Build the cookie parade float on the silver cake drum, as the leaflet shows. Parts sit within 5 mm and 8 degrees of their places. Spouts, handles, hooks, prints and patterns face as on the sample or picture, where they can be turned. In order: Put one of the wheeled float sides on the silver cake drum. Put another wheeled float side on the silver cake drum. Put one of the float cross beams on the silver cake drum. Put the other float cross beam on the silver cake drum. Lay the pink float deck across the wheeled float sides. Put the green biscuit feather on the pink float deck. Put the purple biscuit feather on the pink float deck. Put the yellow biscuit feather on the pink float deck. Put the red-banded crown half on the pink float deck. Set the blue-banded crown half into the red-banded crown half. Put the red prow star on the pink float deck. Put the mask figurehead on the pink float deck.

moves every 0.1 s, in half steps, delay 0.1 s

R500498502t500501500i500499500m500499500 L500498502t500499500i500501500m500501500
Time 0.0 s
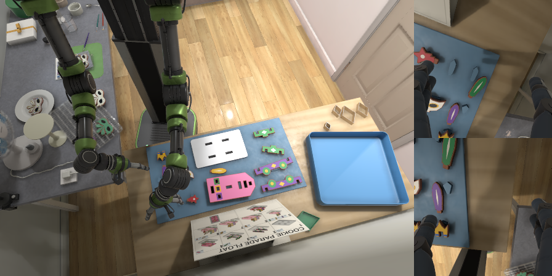C566 R411759319515599493406512467126t500425646i512574647m488574647e364703401 L453752281495598480414486451126t500575645i512426647m488426647e466701387

R503496503498498500500t500509500i500491500m500491500 L500492502t500491500i500509500m500509500
R509490504494496501500t500512500i500488500m500488500 L500486502t500488500i500512500m500512500
R517486506484488500500t500511500i500489500m500489500 L502470500t500489500i500511500m500511500
R523482507475482500500t500510499i500490499m500490499 L506452499t500489500i500511500m500511500
R525480508467474501500t500511500i500489500m500489500 L511430498498498501500t500489500i500511500m500511500
R523480507460472503500t500511500i500489500m500489500 L515408497496496501500t500489500i500511500m500511500
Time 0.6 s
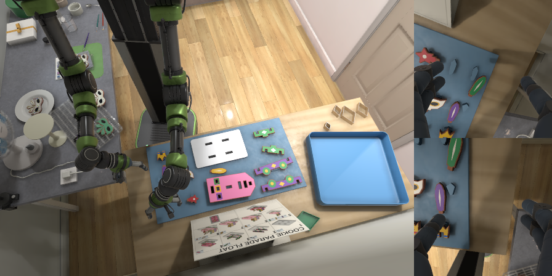C566 R414758319515598485409508460100t500441646i512557647m488557647e365705404 L454748280495598480414486452100t500559646i512442647m488442647e467700386

R521484507458468505500t500512500i500488500m500488500 L517388496493494503500t500489500i500511500m500511500
R521484507458466505500t500511500i500489500m500489500 L520372494491492504500t500489500i500511500m500511500
R519486506458466505500t500511500i500489500m500489500 L522362493487490505500t500489500i500511500m500511500
R519484506459464507500t500511500i500488500m500488500 L522356493485488505500t500500499i500501500m500501500
R519486508459464507500t500512500i500488500m500488500 L522354495482486506500t500490499i500508499m500508499
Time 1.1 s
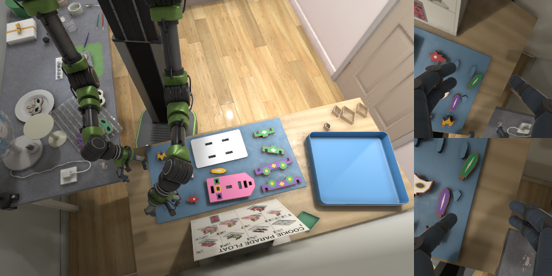C566 R419755319518591463419492441066t500458646i512541647m488541647e365708412 L458725278493596474417480448067t500543646i512458647m488458647e468699385

R519484506461464509500t500512500i500488500m500488500 L522354495482486506500t500496500i500504500m500504500
R519486506461464509500t500512500i500488500m500488500 L524356495482486506500t500495500i500505500m500505500
R519484506461464509500t500513500i500487500m500487500 L524356495482486506500t500489498i500509499m500509499
R519486506463462510500t500505499i500496499m500496499 L522354495480484508500t500499500i500501500m500501500
R519484506463462510500t500516495i500488497m500488497 L522354495480484508500
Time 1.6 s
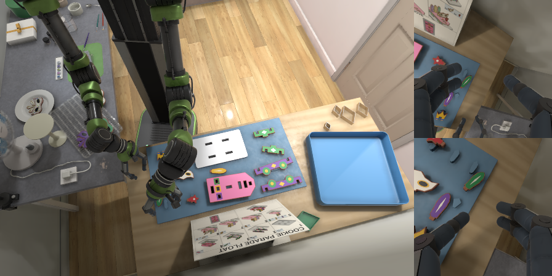C566 R423752320524580445437470429030t500476646i512523647m488523647e364710418 L462697277493592462423471444050t500533645i512466646m488466646e471696380

R519484506462462512500t500503499i500497499m500497499 L522354495480484508500t500505501
R519484506464460512500t500513496i500490497m500490497 L522354495480484506500
R519484504464460512500t500497502i500500501m500500501 L522354495480486506500
R519484504464460512500t500505499i500496499m500496499 L522356495482486506500
R519486504466460515500t500494503i500503502m500503502 L522356495482486508500
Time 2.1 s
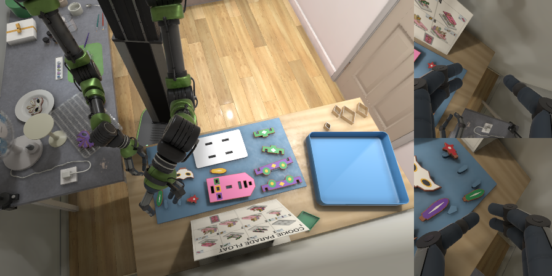C566 R427748320534568435459448425013t500486643i512515645m488515645e364711421 L467669275493586449430459441057t500537645i512464647m488464647e474689372

R519484504466460515500 L522356495480484508500
R519484504466460515500 L522354495480484508500
R519484504466460515500 L520354494480484508500
R519484504467460517500 L520354494480484506500
R518484504467460517500 L520356494480486506500
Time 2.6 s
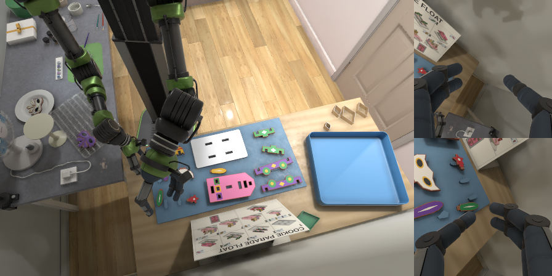C566 R431746320546556431485429432019t500481646i512517646m488517646e363711423 L472641272494579438439448440057t500538645i512464647m488464647e477678362

R518484502469460518500 L520356494480486506500
R518484502469460518500 L522356495480484508500
R520482503469460518500 L522354495480484508500
R520482503469460519500 L522354495480484508500
R520482503469460519500 L519354496480484506500
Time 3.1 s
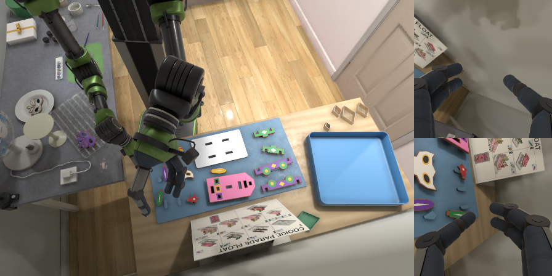C566 R436742320558548435511416448019t500481646i512517646m488517646e364711423 L476614270498570428448438441057t500538645i512464647m488464647e480663353

R520482503470460522500 L519354496480484506500
R520482503470460522500 L519356496480486506500
R518482502470460522500 L520354494480486508500
R518482502470460522500 L520354494480486508500
R518484502472460522500 L519354496480484508500
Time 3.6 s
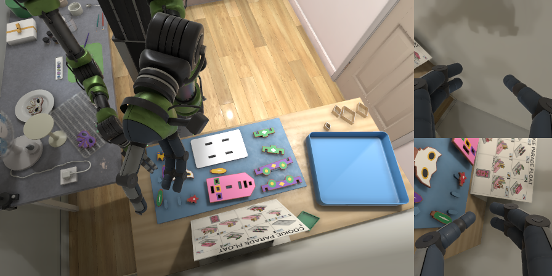C566 R440739321568545443535411472019t500481646i512517646m488517646e365710422 L481586268502560420457429445057t500538645i512464647m488464647e482645346

R519482504472460522500 L519356496480484506500
R520482503474460525500 L519356496478484505500
R520482503472460524500 L519356496478484505500
R520482503474460525500 L519354496478484507500
R520482503474460525500 L520354494480484508500
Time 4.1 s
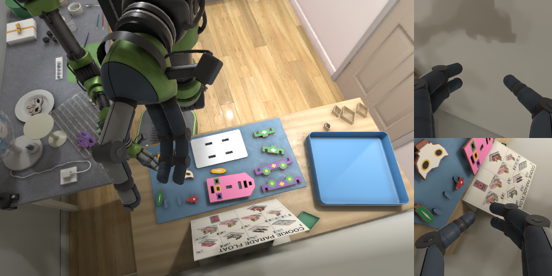C566 R444736321575547454553415500019t500481646i512517646m488517646e368709419 L486558266508550414465420451057t500538645i512464647m488464647e483626342

R520482503473460527500 L520354494480484508500
R520482503473460527500 L517354496480484506500
R518482502475460527500 L517356496480486506500
R518482502475460527500 L517356496480486506500
R520480501475460529500 L519356496483488504500
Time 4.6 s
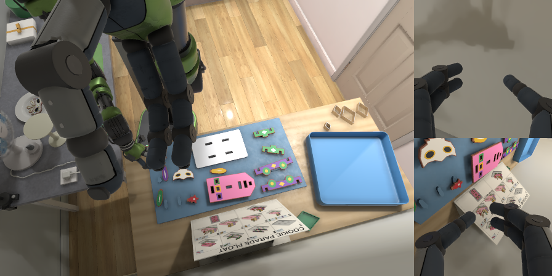C566 R449733321577554466563428529019t500481646i512517646m488517646e371708416 L490530264515539409474413458057t500538645i512464647m488464647e482605343

R522480503475462529500 L519362496485490503500
R522480503477462530500 L517372498489492502500
R522480503477462530500 L515392499
R526478502477464528500 L510412500496496501500
R526476502480468524500 L506436501496498501500
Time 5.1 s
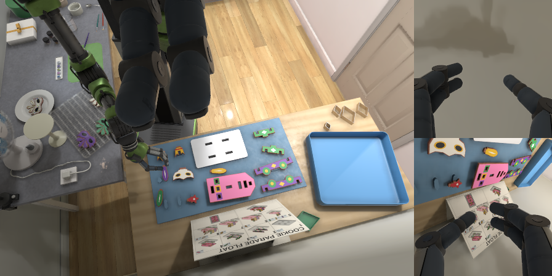C566 R453730321573564477564448556019t500481646i512517646m488517646e375706413 L494505263520533408478410463057t500538645i512464647m488464647e481582350

R526476502486476517500 L502456500
R520482503491484510500 L500474502
R514488503495492505500
hold
hold
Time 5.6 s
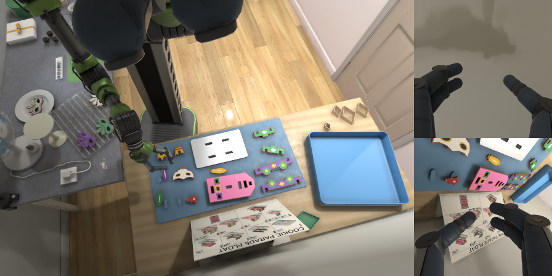C566 R458727321569570481560459569019t500481646i512517646m488517646e379704410 L495498262520532407479409464057t500538645i512464647m488464647e481576352

hold
hold
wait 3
R495498503 L494496507
R495496505 L494496509
hold
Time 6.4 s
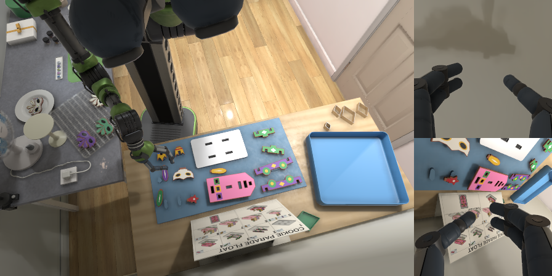C566 R458727321569570481560459569019t500481646i512517646m488517646e378704411 L495498262520532407479409464057t500538645i512464647m488464647e481576352

hold
hold
hold
hold
B499504504
B497513512
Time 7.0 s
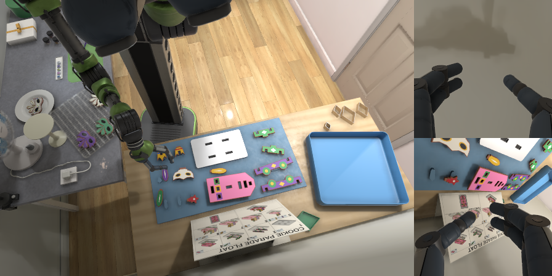C566 R457726322569570481560459569019t500481646i512517646m488517646e379704411 L495498263520532407479409464057t500538645i512464647m488464647e482576353

B494524522
B490535532
B488544541
R515500506 B486551546
B485553549
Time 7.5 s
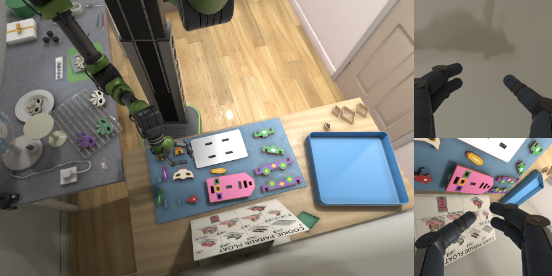C566 R488726331571569489552459575019t500481646i512517646m488517646e404704411 L531498276530532410483409462057t500538645i512464647m488464647e514576367

B484553549
B485550547
B487544542
B490536534
B493526525
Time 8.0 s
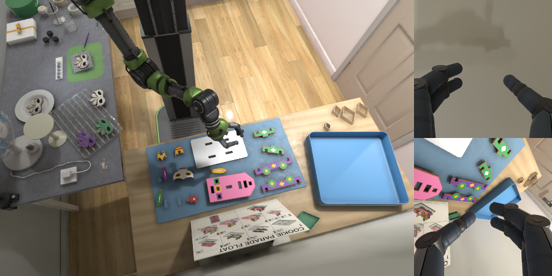C566 R536727353571570500539460583019t500481646i512517646m488517646e436704417 L588498307544532416490409460057t500538645i512464647m488464647e551576390

B496515514
hold
hold
hold
hold
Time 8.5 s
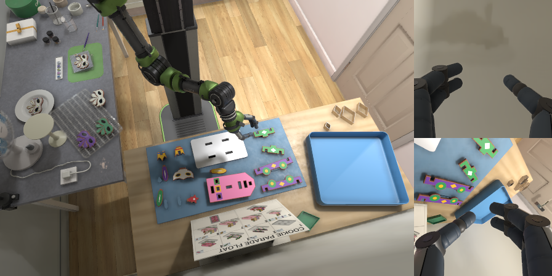C566 R544727358572570503536459584019t500481646i512517646m488517646e441704419 L597498313547532418491409460057t500538645i512464647m488464647e556576394

hold
hold
hold
hold
hold
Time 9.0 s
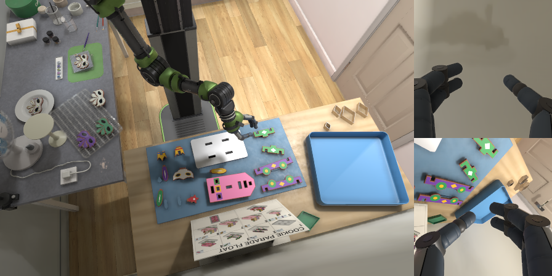C566 R545727359572570503536460584019t500481646i512517646m488517646e442704419 L599498314547532418491409460057t500538645i512464647m488464647e557576395

hold
hold
hold
hold
hold
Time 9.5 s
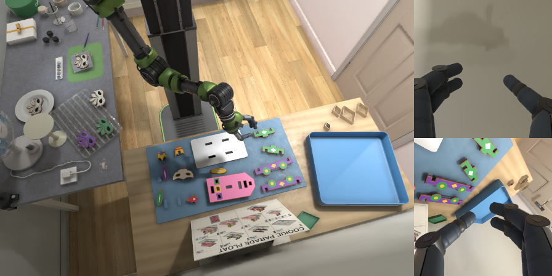C566 R544727358572570503536459584019t500481646i512517646m488517646e441704419 L597498313547532418491409460057t500538645i512464647m488464647e557576395

R498502501 L497502503
R496512501e500512498 L493510503e498512500
R494528501e500528498 L490526500e498528500
R496546501e500544498 L491546502e500548498
R498562501e500554498 L493562503e503566495
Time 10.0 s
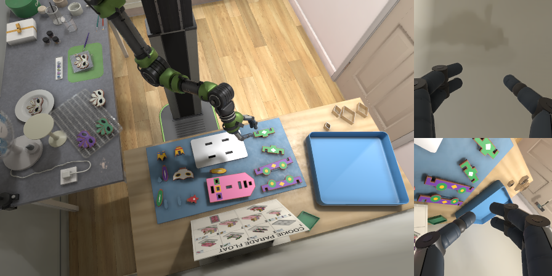C566 R544729358572570503536459584019t500481646i512517646m488517646e441708419 L598501313547532418491409460057t500538645i512464647m488464647e557580394

R500566502e500558498 L497566503e503570495
R500562502e500558498 L499562504e500566498
R498558501e500558498 L497558503e500560498
R496556501e500556498 L495556505e498558500
R496554501e502556499 L493554504e498556500
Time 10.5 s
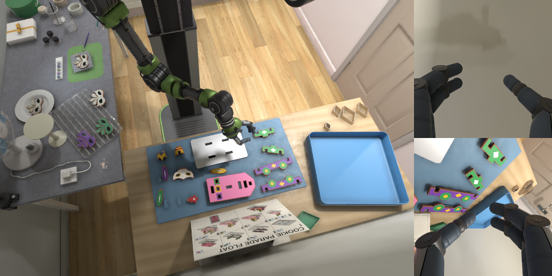C566 R544742358572570503536459584019t500481646i512517646m488517646e441719419 L598513313547532418491409460057t500538645i512464647m488464647e557593394

R496554501e503556497 L493554503e498556500
R498550501e503556497 L493550503e497550503
R498538501e505552495 L495538503e494538507
R500522502 L495522503
hold
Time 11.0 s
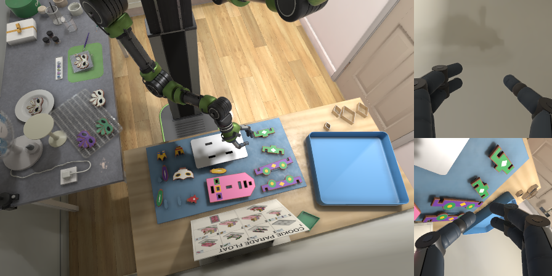C566 R544751358572570503536459584019t500481646i512517646m488517646e441729419 L598523313547532418491409460057t500538645i512464647m488464647e557602394

R497502503
hold
hold
hold
hold
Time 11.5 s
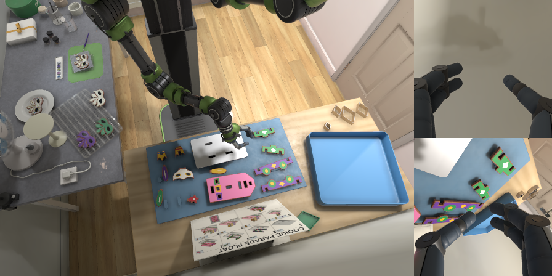C566 R544752358572570503536459584019t500481646i512517646m488517646e441730419 L597524313547532418491409460057t500538645i512464647m488464647e556602394

R502500500 L497510503
R506500501 L497522505
R510500502 L497550505
R510502502 L495578505502500500500
R508500502 L497610503505500503500
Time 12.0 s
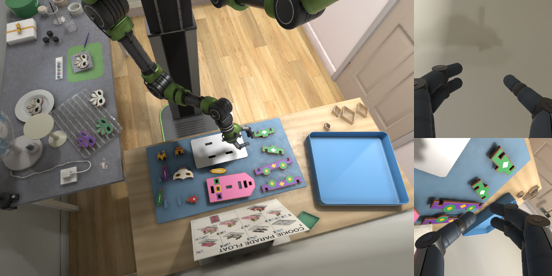C566 R545753358572570503536459584019t500481646i512517646m488517646e442730418 L597530314547532418491409460057t500538645i512464647m488464647e558609392

L495632503511500507500
L495644503514500509500
L495650505518500510500
L494650507520500511500
L494652507522500511500
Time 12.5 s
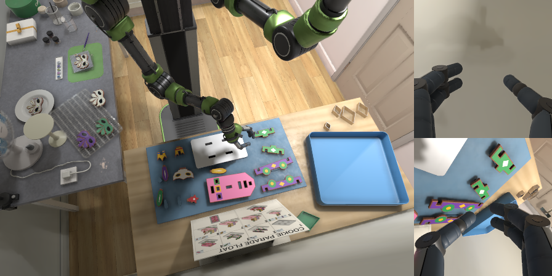C566 R546753358572570503536459584019t500481646i512517646m488517646e443729418 L598557314546541421496412452057t500538645i512464647m488464647e561633386

L496652507524500514500
L497654505524500514500
L497652505524500514500
L497652503524500514500
L497652503524500514500
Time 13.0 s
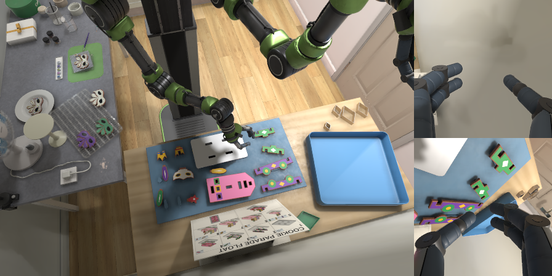C566 R546753358572570503536459584019t500481646i512517646m488517646e443729418 L598588315541556428503420440057t500538645i512464647m488464647e562653386

L497652505524500514500
L497652505524500514500
L497652505524500514500
L497652503524500514500
L497654503524500514500
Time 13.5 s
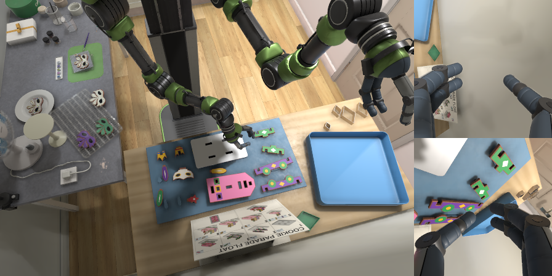C566 R546753358572570503536459584019t500481646i512517646m488517646e443729418 L598618315536570438509431428057t500538645i512464647m488464647e561671389

L497654503524500514500
L497654505524500514500
L497652505522500513500
L497652505522500513500
L497652503522500513500
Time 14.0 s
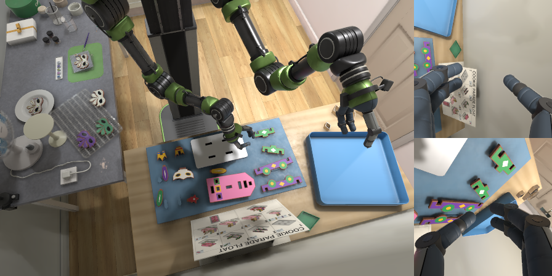C566 R546753358572570503536459584019t500481646i512517646m488517646e443729418 L598648316529581449515444419057t500538645i512464647m488464647e557688395

L497652503524500512500
L497654503524500512500
L497654503524500512500
L497654503522500513500
L497652503522500513500
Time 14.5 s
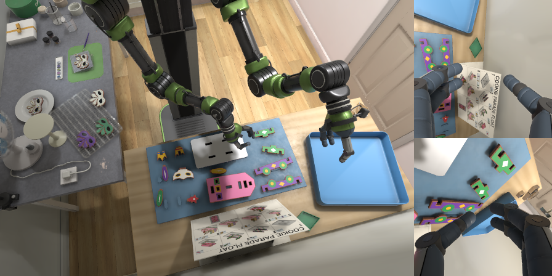C566 R546753358572570503536459584019t500481646i512517646m488517646e443729418 L598679316522590462519458411057t500538645i512464647m488464647e553701402

L497654503522500513500
L497654503522500513500
L497654503522500513500
L497654503522500513500
L497654503522500513500
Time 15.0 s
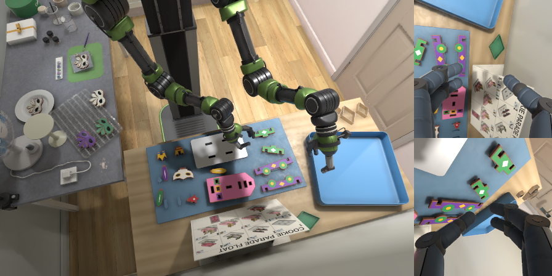C566 R546753358572570503536459584019t500481646i512517646m488517646e443729418 L598709317513596476522474406057t500538645i512464647m488464647e550709408

L497654503522500511500
L499652504522500511500
L497654503522500511500
L497654503522500513500
L497652503520500511500
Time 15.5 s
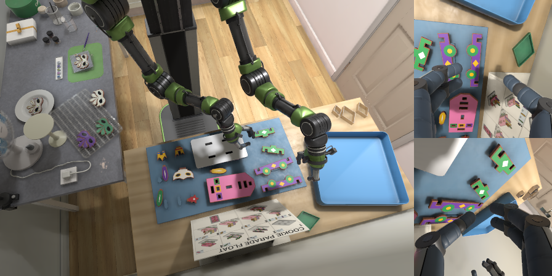C566 R546753358572570503536459584019t500481646i512517646m488517646e443729418 L598739317505599491524490403057t500538645i512464647m488464647e549712410

L497652505516500510500
L499646506511500507500
L499628506507500504500
L499604506
L497572503
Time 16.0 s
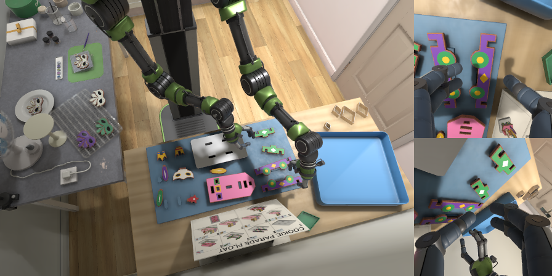C566 R546753358572570503536459584019t500481646i512517646m488517646e443729418 L598767318500600500524500403057t500538645i512464647m488464647e549712410

L497544503
L496522501
hold
hold
hold
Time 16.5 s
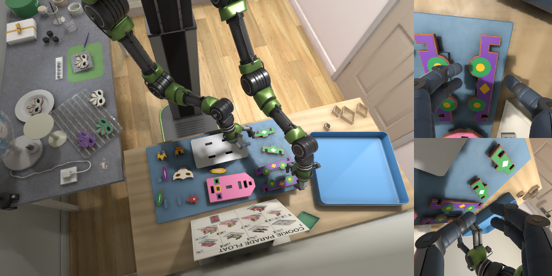C566 R546753358572570503536459584019t500481646i512517646m488517646e443729418 L597773318500600500524500403057t500538645i512464647m488464647e549712410

hold
hold
hold
L500496502
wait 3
L498504501
L497512503
L495528503
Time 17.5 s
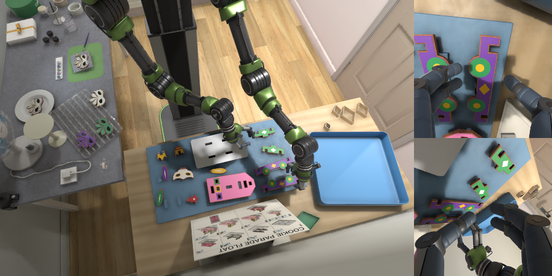C566 R546753358572570503536459584019t500481646i512517646m488517646e443729418 L598774318500600500524500403057t500538645i512464647m488464647e549711410

L497542503
L497546503
L497544503
L497532503
L498522501
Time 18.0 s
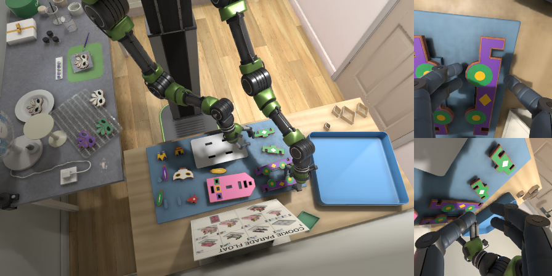C566 R546753358572570503536459584019t500481646i512517646m488517646e443729418 L598782318500600500524500403057t500538645i512464647m488464647e550711409

L498510501
hold
hold
hold
Lt500495500i500505500m500505500
hold
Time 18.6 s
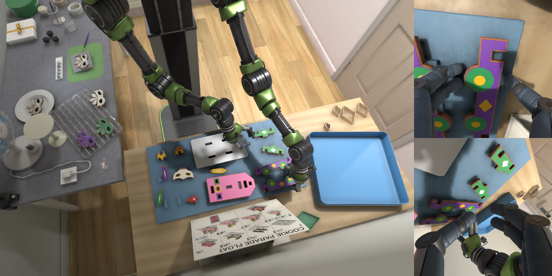C566 R546753358572570503536459584019t500481646i512517646m488517646e443729418 L598783318500600500524500403055t500537646i512464647m488464647e550710409

Lt500495500i500505500m500505500
Lt500495500i500505500m500505500
Lt500495500i500505500m500505500
Lt500499500i500505500m500501500
Lt500498499i500502499m500502499
Lt500494498i500503499m500504499
Lt500491498i500505499m500506499
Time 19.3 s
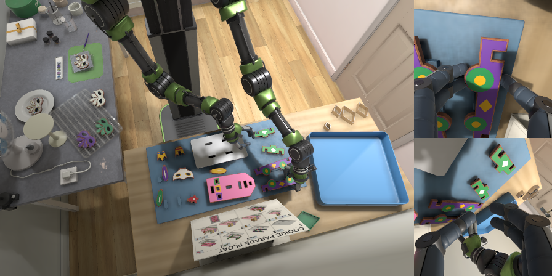C566 R546753358572570503536459584019t500481646i512517646m488517646e443729418 L598783318500600500524500403045t500532645i512471647m488470647e550710409

hold
R496496501 Li500506499m500506499
R491492502500498498500 L498492501
R489492502 L495486505
R493494503 L492478508
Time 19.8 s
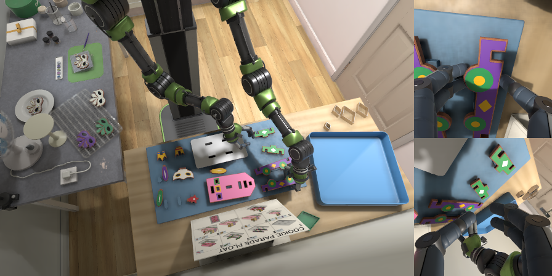C566 R545752358572569503536459584019t500481646i512517646m488517646e442730418 L598783318500600500524500403043t500530645i512470647m488470647e550710409

R498498501 L484472517494502501500
R501502502 L478468526488508499500
R503504503 L472466534478514499500
L468466542469522499500
L465468545461526499500
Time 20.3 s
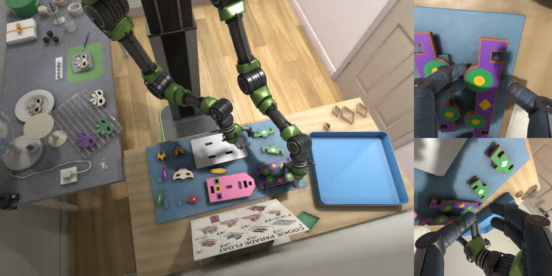C566 R546753358572569504535459584019t500481646i512517646m488517646e442729418 L594778322500600491518491402043t500530645i512470647m488470647e545720419

L464470547457528498500
L463474547457528498500
L465474545457528498500
L465476545457530498500
L465476543457530498500
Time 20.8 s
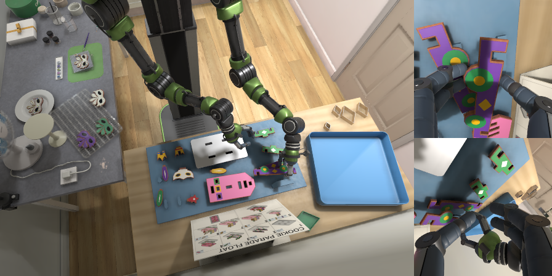C566 R546753358572569504535459584019t500481646i512517646m488517646e443729418 L587773330497593463499463407043t500530645i512470647m488470647e538731437

L465478545457528498500
L465478543457528498500
L465478545457528498500
L465478543457528498500
L465478543455530498500
